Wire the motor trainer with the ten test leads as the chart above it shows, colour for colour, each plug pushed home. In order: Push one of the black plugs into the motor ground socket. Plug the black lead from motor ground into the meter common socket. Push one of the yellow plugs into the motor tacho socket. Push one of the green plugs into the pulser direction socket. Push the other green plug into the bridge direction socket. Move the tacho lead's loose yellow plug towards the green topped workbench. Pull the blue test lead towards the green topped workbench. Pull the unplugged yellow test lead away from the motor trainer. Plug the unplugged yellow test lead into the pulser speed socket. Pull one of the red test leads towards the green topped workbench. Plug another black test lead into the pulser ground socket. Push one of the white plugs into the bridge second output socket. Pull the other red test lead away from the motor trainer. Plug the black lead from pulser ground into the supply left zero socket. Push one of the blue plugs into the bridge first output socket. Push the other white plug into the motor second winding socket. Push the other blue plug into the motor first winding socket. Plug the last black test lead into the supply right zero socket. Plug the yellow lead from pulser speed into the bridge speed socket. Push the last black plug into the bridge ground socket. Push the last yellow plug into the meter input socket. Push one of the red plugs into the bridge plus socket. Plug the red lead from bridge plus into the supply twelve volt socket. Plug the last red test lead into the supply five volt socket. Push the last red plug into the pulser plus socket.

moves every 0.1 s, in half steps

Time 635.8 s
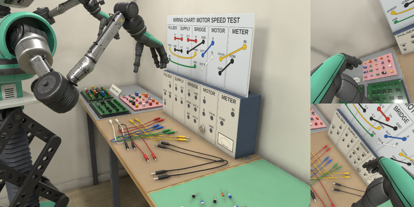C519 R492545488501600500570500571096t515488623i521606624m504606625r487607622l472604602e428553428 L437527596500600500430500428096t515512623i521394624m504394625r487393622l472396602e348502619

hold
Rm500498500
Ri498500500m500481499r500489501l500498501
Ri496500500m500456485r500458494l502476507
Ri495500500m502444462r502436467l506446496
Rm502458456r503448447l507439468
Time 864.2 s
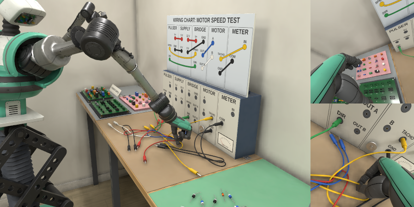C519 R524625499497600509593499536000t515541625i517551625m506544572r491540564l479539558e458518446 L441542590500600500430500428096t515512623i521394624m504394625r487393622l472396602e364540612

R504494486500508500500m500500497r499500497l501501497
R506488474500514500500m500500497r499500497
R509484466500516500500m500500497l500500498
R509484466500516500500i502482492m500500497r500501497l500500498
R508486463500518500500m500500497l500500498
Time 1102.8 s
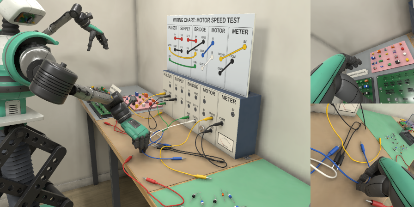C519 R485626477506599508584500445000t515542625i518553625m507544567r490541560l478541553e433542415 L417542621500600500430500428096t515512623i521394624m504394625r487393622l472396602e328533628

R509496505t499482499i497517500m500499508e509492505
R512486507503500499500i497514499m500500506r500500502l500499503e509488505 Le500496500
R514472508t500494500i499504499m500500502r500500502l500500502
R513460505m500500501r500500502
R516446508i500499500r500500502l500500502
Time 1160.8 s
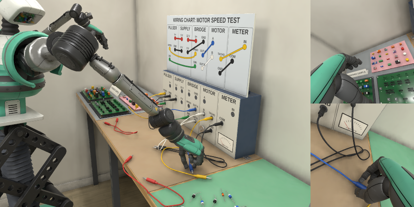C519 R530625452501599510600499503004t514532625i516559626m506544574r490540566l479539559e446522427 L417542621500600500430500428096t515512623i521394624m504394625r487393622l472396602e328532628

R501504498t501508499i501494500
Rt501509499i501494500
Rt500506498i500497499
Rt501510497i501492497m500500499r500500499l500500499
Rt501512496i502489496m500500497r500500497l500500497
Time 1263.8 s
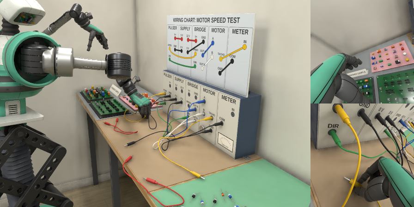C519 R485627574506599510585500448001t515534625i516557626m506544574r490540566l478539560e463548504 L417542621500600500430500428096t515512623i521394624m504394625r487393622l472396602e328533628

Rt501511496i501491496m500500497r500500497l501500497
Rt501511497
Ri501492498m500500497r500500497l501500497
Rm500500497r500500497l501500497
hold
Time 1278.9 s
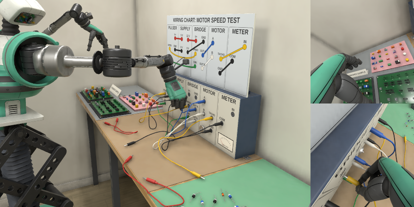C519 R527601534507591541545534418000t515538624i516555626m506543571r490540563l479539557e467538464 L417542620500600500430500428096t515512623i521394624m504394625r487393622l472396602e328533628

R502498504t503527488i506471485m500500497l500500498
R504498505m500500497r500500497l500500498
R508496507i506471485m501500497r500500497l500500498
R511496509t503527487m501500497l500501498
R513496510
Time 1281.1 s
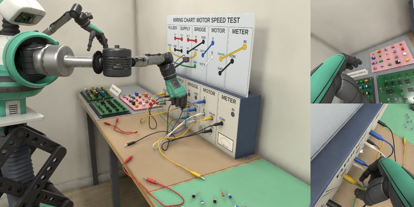C519 R527598534507591541545534418009t515530624i515564625m506544571r490540565l479539558e467538463 L417542621500600500430500428096t515512623i521394624m504394625r487393622l472396602e328533628

R480474483500492500500t500501500i500499500m500500502r500500501
R475478483497484501500i500499500m500500502
R473482486497470501500
R477490488496460500500
R478496487496452500500m500499501
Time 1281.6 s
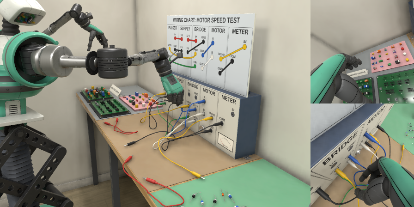C519 R521593529499591540560533427008t515531624i515563625m506544573r490540566l478539560e465537454 L417542621500600500430500428096t515512623i521394624m504394625r487393622l472396602e328533628

R476502486494446499500
R476506486495444497500
R476508486495444497500
R478510487495444497500
R478512487495444497500
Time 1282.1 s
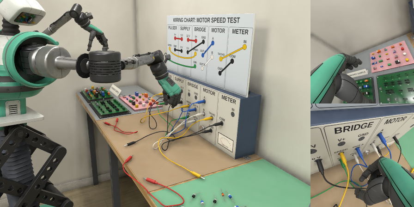C519 R514595525484594531588528462007t515531624i515563625m506543574r490540566l478539560e460538444 L417542621500600500430500428096t515512623i521394624m504394625r487393622l472396602e328533628

R478512487498444496500
R476512486498442496500
R475512487499442495500
R475512487499444495500
R473512486499444495500
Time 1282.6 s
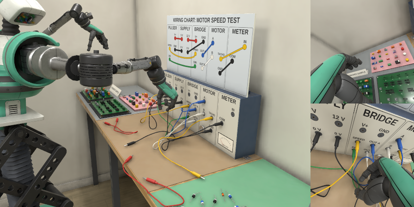C519 R509598522476595519597524505007t515531624i515563625m506543574r490540566l478539560e455538436 L417542621500600500430500428096t515512623i521394624m504394625r487393622l472396602e328533628

R475512487499444495500
R475512487499444495500
R475512487500444493500
R474512485501442494500
R474512485503442495500
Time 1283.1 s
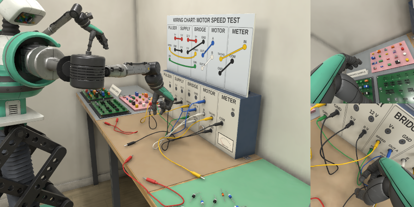C519 R501601518476597504582518555007t515531624i515563625m506543574r490540566l478539560e451538430 L417542621500600500430500428096t515512623i521394624m504394625r487393622l472396602e328533628

R473512486503444495500
R473512486503444495500
R473514486503442495500
R474514485503442495500
R474512485505444496500e494508494 Le498500499
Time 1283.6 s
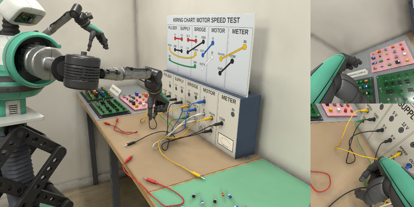C519 R495605514481598495546513588007t515531624i515563625m506543574r490540566l478539560e448538427 L417542621500600500430500428096t515512623i521394624m504394625r487393622l472396602e328533628

R474512485505444496500
R473510486505442496500
R473514484504442498500
R474512485505442499500
R474512485505442499500
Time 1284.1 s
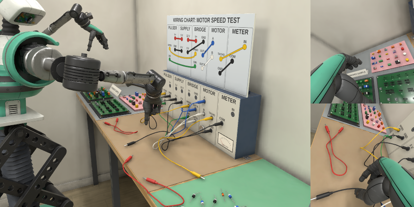C519 R489608510486599492504509600007t515531624i515563625m506543574r490540566l478539560e448539427 L417542621500600500430500428096t515512623i521394624m504394625r487393622l472396602e328533628

R474512485505444499500
R474512485507444500500
R474512485507446500500
R476512486506448501500
R479510488504454500500
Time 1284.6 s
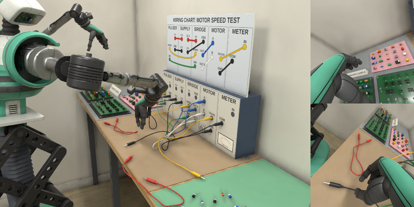C519 R482611506492599492452503588007t515531624i515563625m506543574r490540566l478539560e450539430 L417542621500600500430500428096t515512623i521394624m504394625r487393622l472396602e328533628

R483514490503460502500
R486526492502474501500
R490538494502488501500
R493528496500496500500
hold
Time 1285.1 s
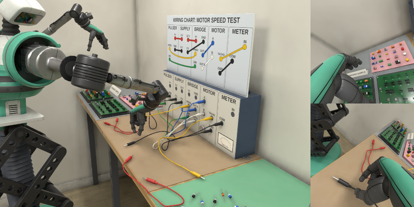C519 R479618504493599492435502576007t515531624i515563625m506543574r490540566l478539560e453540433 L417542621500600500430500428096t515512623i521394624m504394625r487393622l472396602e328533628

R500500500
hold
R498502499
R488510488502504501500
R478520478502508501500
R478530478
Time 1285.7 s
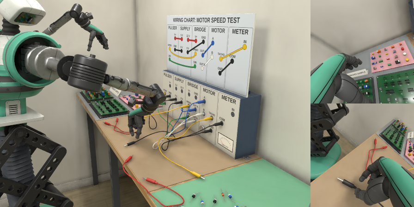C519 R476621502493599493438501578007t515531624i515563625m506543574r490540566l478539560e451540430 L418542621500600500430500428096t515512623i521394624m504394625r487393622l472396602e328533628

R484536484500504500500
R492534493
R498526499
R499514502
hold
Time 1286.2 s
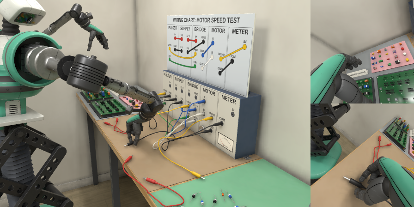C519 R475627501493599493439501579007t515530624i516562625m506543574r490540566l478539560e451541430 L417542621500600500430500428096t515512623i521394624m504394625r487393622l472396602e328533628

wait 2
Rt500503500i500498500
R501502498t500505500i500496500
hold
Rt500506500i500495500
R501502498t500505500i501494500
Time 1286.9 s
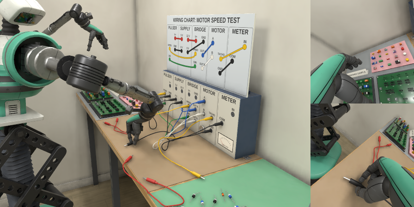C519 R475627501492599493439501579002t515535625i515561626m506543574r490540566l478539560e451541430 L417542621500600500430500428096t515512623i521394624m504394625r487393622l472396602e328533628

Rt500505500i501494500
Rt500502499i501496499
Rt500505498i501492497m500500499r500500499l501500499
Rt501508497i502489496m500500497r500500497l501500497
hold
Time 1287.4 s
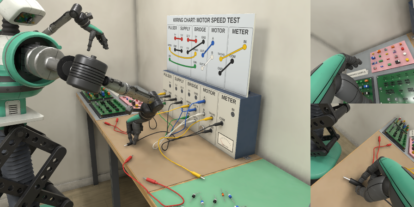C519 R475627501492599493439501579000t515537624i516559626m506543573r490540565l479539558e451541430 L417542621500600500430500428096t515512623i521394624m504394625r487393622l472396602e328533628

Rt501509497m500500497r500500497
R499502497m500500497r500500497l501501497
Rt501508498i501490497m500500497
Rm500500497r500500497
R499502497500500500500m500500497r500500497l500500498
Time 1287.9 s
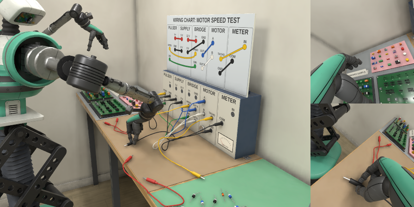C519 R475627501493599493439501579000t515537624i516559626m507544568r490540561l479540554e451541430 L417542621500600500430500428096t515512623i521394624m504394625r487393622l472396602e328533628

hold
Rm500500497r500501498l500501498
Rt501510497i502489497
Rt501511496i502488496m500501498r500501499l500501499
R501500498m500501498r499501499l500501499
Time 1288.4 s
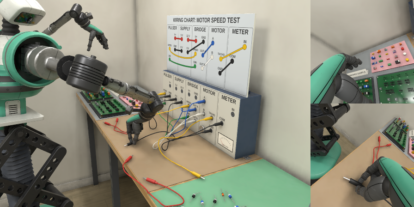C519 R475627501493600493439501579000t515537624i516558626m507544564r490541558l479541552e451541430 L417542621500600500430500428096t515512623i521394624m504394625r487393622l472396602e328533628

hold
R501498498r500501499l500501499
R498494499
R500490500
R500486500t502512496r499501499
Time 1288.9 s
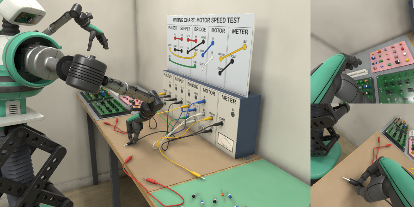C519 R475626500493599493439501579000t515537624i516558626m507545563r490542557l478542551e450540430 L417542621500600500430500428096t515512623i521394624m504394625r487393622l472396602e328533628

R502482501500502500500
R509472505498514503500
R516464508496528507500
R522464511496536507500
R521468512496538507500
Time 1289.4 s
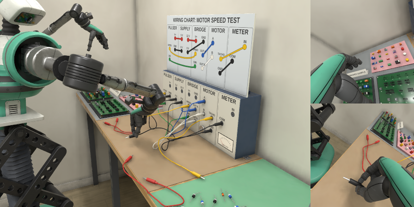C519 R478618502487599493455501589000t515537624i516558626m507545563r489542556l478542551e449539428 L417542621500600500430500428096t515512623i521394624m504394625r487393622l472396602e328533628

R517472510499540506500
R517476510500540504500e482504483 Le500502500
R515478509500540504500
R514478511500538504500
R515478509500538504500
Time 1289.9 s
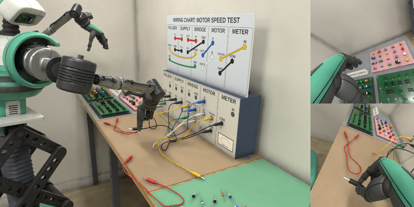C519 R482612505481598498488500599000t515537624i516558626m507545563r489542556l478542551e445540424 L417542621500600500430500428096t515512623i521394624m504394625r487393622l472396602e328533628

R515480509501538503500
R515480509501540503500
R514478511500540504500
R514478511500538504500
R514478511500538504500
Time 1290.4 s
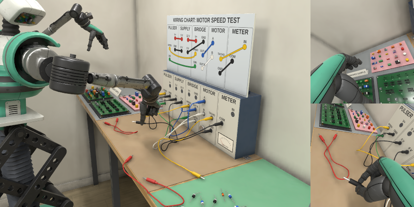C519 R486607508478597505523500597000t515537624i516558626m507545563r489542556l478542551e441539421 L417542621500600500430500428096t515512623i521394624m504394625r487393622l472396602e328533628

R514482508501538505500
R515482509501540505500
R516484508501540505500
R518484506501538505500
R518486506501538505500
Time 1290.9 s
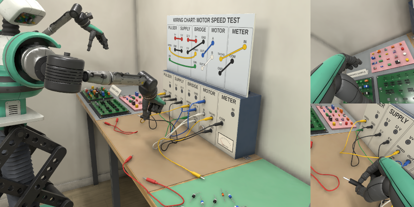C519 R490602510476596515554501584000t515537624i516558626m507545563r489542556l478542551e439537419 L417542621500600500430500428096t515512623i521394624m504394625r487393622l472396602e328533628

R518488506501540505500e492502493
R518488506501540505500
R518486506501538505500
R516490505501538505500
R518488506501540505500
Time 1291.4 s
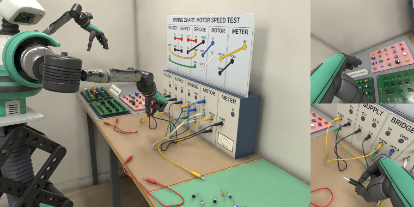C519 R494599512478595524579503561000t515537624i516558626m507545563r489542556l478542551e438537418 L417542621500600500430500428096t515512623i521394624m504394625r487393622l472396602e328532628

R518488506501540505500
R518488506500540507500
R518488506500538507500
R519488504501540505500
R519488504503540507500
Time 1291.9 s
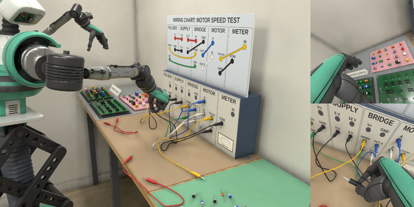C519 R499596513483593532595507530000t515537624i516558626m507545563r489542556l478542551e439536419 L417542621500600500430500428096t515512623i521394624m504394625r487393622l472396602e328532628

R518488506503538507500
R519488504505538508500
R521488503506538506500
R521488503506538506500
R521488503508538507500
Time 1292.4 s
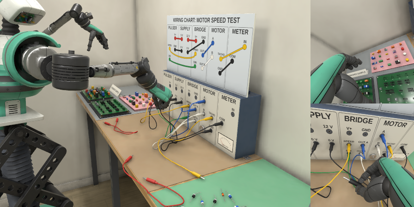C519 R504594515489591540599512501000t515537624i516558626m507545563r489542556l478542551e442537422 L417542621500600500430500428096t515512623i521394624m504394625r487393622l472396602e328532628

R521488501509538505500
R522488499509538505500
R522488502509538505500
R522488502510538506500
R522488502510538506500
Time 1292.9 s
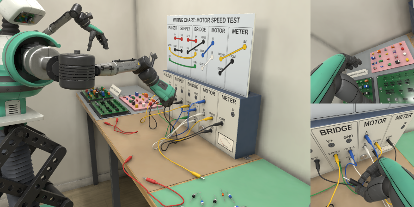C519 R510591515499587550594518470000t515537624i516558626m507545563r489542556l478542551e446537425 L417542621500600500430500428096t515512623i521394624m504394625r487393622l472396602e328532628

R522490502509538505500
R522492502509538505500
R521494501510538503500
R521494501511538502500
R522496499512538500500
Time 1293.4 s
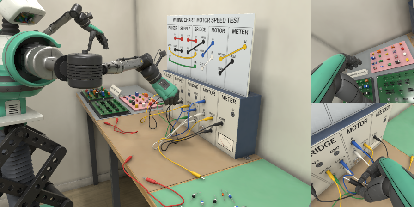C519 R517588516516581556576526440000t515537624i516558626m507545563r489542556l478542551e450537429 L417542621500600500430500428096t515512623i521394624m504394625r487393622l472396602e328532628

R522498499512538500500
R522500499510536499500
R521498501509536501500
R521498501509536501500
R513498501507524500500
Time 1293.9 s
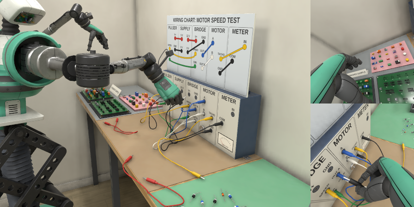C519 R523588516534576555553532422000t515537624i516558626m507545563r489542556l478542551e454538434 L417542621500600500430500428096t515512623i521394624m504394625r487393622l472396602e328532628

hold
hold
R498498499
R500498500499500502500
R509496505495502513500
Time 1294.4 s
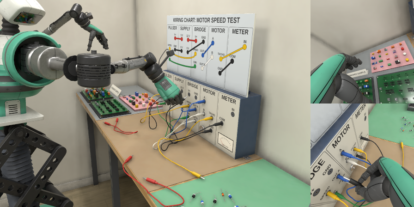C519 R523588515534577554552533421000t515537624i516558626m507545563r489542556l478542551e455538435 L417542621500600500430500428096t515512623i521394624m504394625r487393622l472396602e328532628

R517496510488504523500
R523494516484504530500
R523496516483506532500e537494566
R524494514485506533500e533488566
R522492513486506531500
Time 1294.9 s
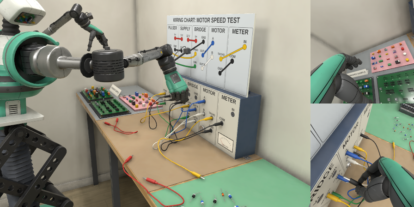C519 R528587518516588544540535415000t515537624i516558626m507545563r489542556l478542551e462537449 L417542621500600500430500428096t515512623i521394624m504394625r487393622l472396602e328533628

R524494514489502522500
R524496514
R522498511499500502500
R518498509500502500500
hold
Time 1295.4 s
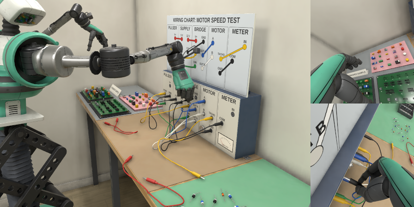C519 R534587521507591540535535413000t515537624i516558626m507545563r489542556l478542551e466536460 L417542621500600500430500428096t515512623i521394624m504394625r487393622l472396602e328533628

R503500502
hold
hold
R503498499
hold
R503500502501498494500
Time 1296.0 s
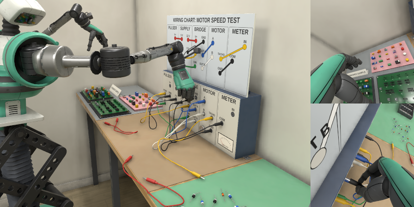C519 R534587522507591540535535413000t515537624i516558626m507545563r489542556l478542551e466536460 L417542621500600500430500428096t515512623i521394624m504394625r487393622l472396602e328533628

R501502503503498490500
R501506503505498487500
R500506504505500487500
R500506504t503511497r500501500
R501502503
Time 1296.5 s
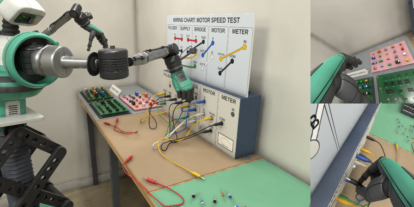C519 R534588522515589543539535414000t515537624i516558626m507545563r489543556l478542551e465537457 L417542620500600500430500428096t515512623i521394624m504394625r487393622l472396602e328533628

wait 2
Rt503508498i501491497
R502502504t503506498i501493497
Rt503505498i501494498m500500501r500499501l501499501
R504502505t502504499i501495499m500500503r500499502l501499502
R507502504m500499504r500499503l501498503
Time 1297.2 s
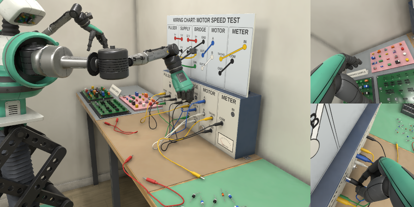C519 R534588522515589543539535414000t515537624i516559626m507545564r490542557l479541552e465537457 L417542620500600500430500428096t515512623i521394624m504394625r487393622l472396602e328533628

R509502505i501495499m500499504r500499503l500499503
Rt501503499m500499503r500499503l500499503
Ri500496498m500500503r500499503
Ri500496499l501500502
hold
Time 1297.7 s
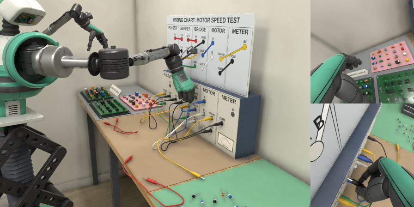C519 R535588523515589543539535414000t514536624i516559626m507544569r490541562l478540556e466537458 L417542620500600500430500428096t515512623i521394624m504394625r487393622l472396602e328533628

Rt502506499i501494499m500500501r500500501
R502498501500500504500t503514496i503485495
R502494501498502508500t504523491i504476490m500500498r500501498l500500499
R502492501498504508500t505529487i506471486m500500497l500500498
R503490502496504507500r500500497
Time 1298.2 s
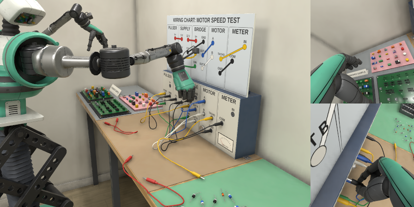C519 R535587522512590541536535413000t515538624i517558626m507544568r490541561l478540555e466537460 L417542621500600500430500428096t515512623i521394624m504394625r487393622l472396602e328533628

R506490501496502507500i504470485m500500497r500500497l501501498
R508494502497502505500i506471486m500500497l501501498
R510496503r500501497l500501498
R511496504t507527488m500500497l500500498
R512498507
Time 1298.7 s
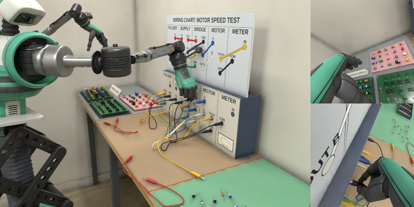C519 R536586522509592539533534412000t512538624i516558626m507544565r490542557l478541552e467537463 L417542620500600500430500428096t515512623i521394624m504394625r487393622l472396602e328533628

R511498509t509527488m500501498r500501499l500501499
R509500508
R506504506
R504504505
hold
hold
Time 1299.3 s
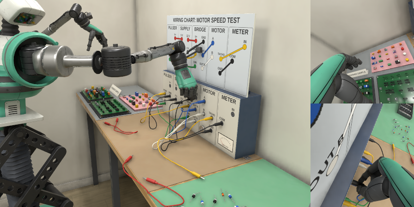C519 R537586523509591539533534412000t513538624i516558626m507545563r490543556l478542551e467537464 L417542620500600500430500428096t515512623i521394624m504394625r487393622l472396602e328533628

Rt505514495i503485494
R502502504500498500500t501500500i500499500
R497504501501494498500t500499500i500501500
R490504497501488498500t500498500i500501500
R485504494501486498500t500498500i500501500
R482500491501486498500t500498500i500502500
